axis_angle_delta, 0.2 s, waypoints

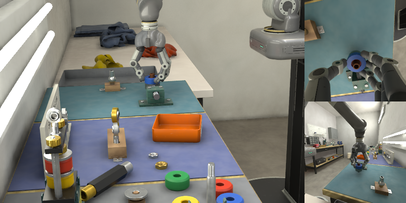R 606 129 931, 0 0 -100, -96 27 0, 51, tips 0 -35 175, 30 24 177, 0 39 178, -30 23 178. Camera 839 1959 1399, -12 -95 -29, -99 14 -3

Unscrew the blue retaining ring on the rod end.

position: -0.1 0.0 0.1; rotation: 0.00 0.00 1.00 14.0; gripper: 3.6; thumb: 0.0 3.0 -1.1; index: 0.0 -1.5 -0.5; middle: 0.0 -2.0 -0.5; ring: 0.0 -1.1 -0.4
